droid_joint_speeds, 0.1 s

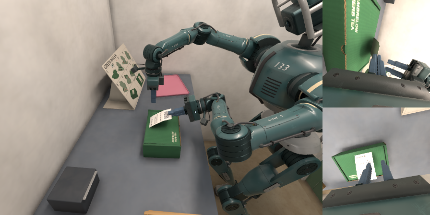R joints 106 9 -112 60 -66 83 49, 566 -54 179, -1 0 -100, -4 -100 0, 28. L joints 78 17 -106 118 2 -97 15, 487 5 135, 94 -4 -34, 34 -1 94, 0. Torso joints 344. Base. Camera 545 628 615, -2 -81 -58, -100 1 2

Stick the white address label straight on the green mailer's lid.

[-0.22, -0.43, 0.00, -0.35, -0.04, -0.09, 0.10, 0.74, -0.17, -0.05, -0.14, -0.06, -0.19, -0.04, 0.10, 1.00, 0.000, 0.000, 0.000, 0.00]
